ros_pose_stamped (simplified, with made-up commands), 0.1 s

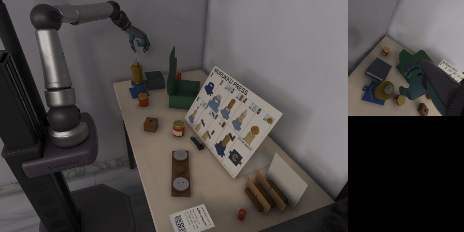R 444 389 267, 0 0 -100, 99 -13 0, 33, tips 15 23 124, 24 71 125, 6 71 125, -10 40 66, -21 40 59. Base. Camera 213 -826 731, 27 76 -59, 94 -33 1
pose: {position: {x: 0.4442, y: 0.3885, z: 0.2673}, orientation: {x: -0.750, y: -0.661, z: 0.000, w: 0.002}}
gripper: {position: 0.0330}
thumb: {thumb_x: 0.0151, thumb_y: 0.0228, thumb_z: 0.1239}
index: {index_x: 0.0240, index_y: 0.0708, index_z: 0.1252}
middle: {middle_x: 0.0064, middle_y: 0.0709, middle_z: 0.1250}
ring: {ring_x: -0.0100, ring_y: 0.0403, ring_z: 0.0657}
little: {little_x: -0.0210, little_y: 0.0395, little_z: 0.0593}
base: {forward: 0.0000, left: 0.0000, turn_left: 0.000}

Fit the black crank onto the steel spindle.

pose: {position: {x: 0.4800, y: 0.3499, z: 0.3085}, orientation: {x: -0.726, y: -0.687, z: 0.000, w: 0.001}}
gripper: {position: 0.0228}
thumb: {thumb_x: 0.0161, thumb_y: 0.0328, thumb_z: 0.1219}
index: {index_x: 0.0230, index_y: 0.0648, index_z: 0.1242}
middle: {middle_x: 0.0064, middle_y: 0.0649, middle_z: 0.1230}
ring: {ring_x: -0.0100, ring_y: 0.0403, ring_z: 0.0647}
little: {little_x: -0.0210, little_y: 0.0395, little_z: 0.0583}
